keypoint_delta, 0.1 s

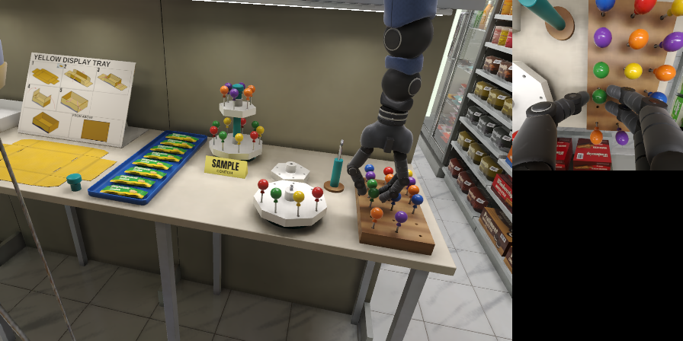R 311 412 715, -1 100 1, 97 1 -23, 27, tips 0 -26 177, 15 24 178, -15 25 178. Base. Camera 464, 2 46 89, 100 -5 0

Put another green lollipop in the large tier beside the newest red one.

R500504501511500498490500502t500506500i500496500m500497500 B500500500
